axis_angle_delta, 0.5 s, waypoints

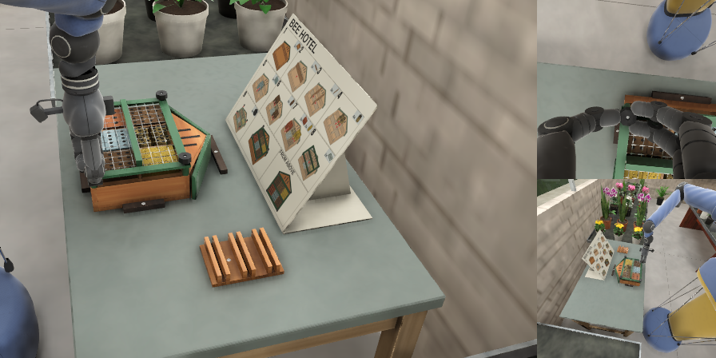R 430 -499 89, 0 -1 -100, 11 99 -1, 12, tips 0 -19 158, 15 16 159, -15 15 159. Base. Camera 282 -1409 754, 40 70 -60, 89 -45 7

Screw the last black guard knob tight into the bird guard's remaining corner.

position: 0.0 0.2 0.1; rotation: 0.00 -0.01 -1.00 39.2; gripper: 0.0; thumb: 0.0 1.2 -0.6; index: 0.0 -0.7 -0.3; middle: 0.0 -0.7 -0.3
